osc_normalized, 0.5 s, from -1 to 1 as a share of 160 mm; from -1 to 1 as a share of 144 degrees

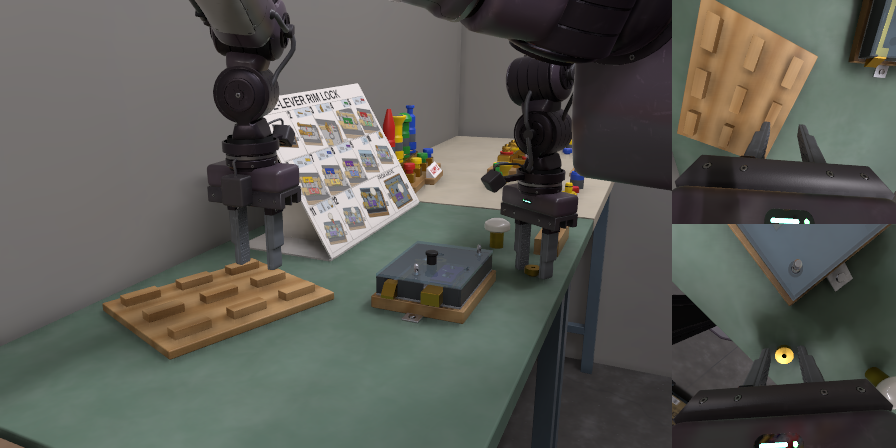R 302 -111 866, 0 0 -100, 98 -19 0, 39. L 446 297 943, 0 -1 -100, -93 -37 1, 39. Base. Camera -214 708 1208, 74 -61 -28, -64 -77 -2

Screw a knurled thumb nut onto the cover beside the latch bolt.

[-0.001, 0.001, 0.002, 0.000, 0.000, 0.000, 1.00, 0.000, 0.000, 0.000, 0.000, 0.000, 0.000, 0.29, 0.000, 0.000, 0.000]
